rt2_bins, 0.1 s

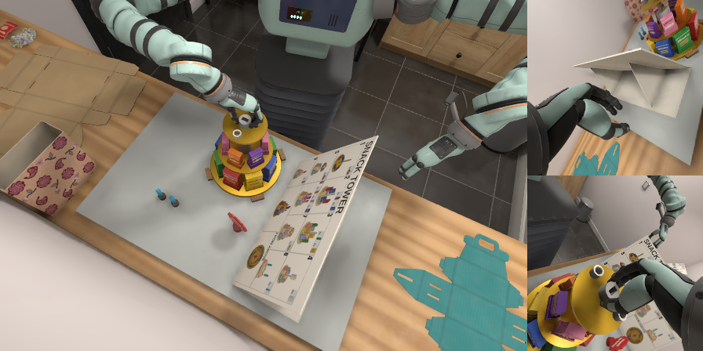R 419 -114 241, 1 1 -100, -8 100 1, 23, tips 13 21 104, 21 57 105, 6 56 106. L 460 290 240, 0 0 -100, -71 71 0, 25, tips 12 -21 104, 20 -58 105, 5 -58 105. Base. Camera 831 -9 825, -43 -5 -90, -20 98 4

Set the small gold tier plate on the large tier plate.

0 128 128 127 128 128 128 230 128 128 128 128 128 128 128 128 128 128 128 128 128 128 128 177 128 128 128 128 128 128 128 128 128 128 128 128
